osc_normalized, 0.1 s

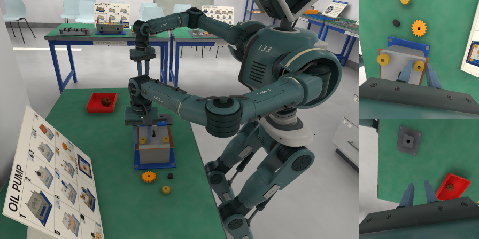R 515 -313 204, 0 0 -100, 88 47 0, 27. L 537 98 113, 1 0 -100, 100 -5 1, 34. Base. Camera 544 818 638, -16 -84 -52, -99 16 4

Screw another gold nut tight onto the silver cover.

[0.000, 0.000, 0.000, 0.000, 0.000, 0.000, 0.52, 0.000, 0.000, 0.000, 0.001, 0.000, 0.008, 0.99, 0.000, 0.000, 0.000]
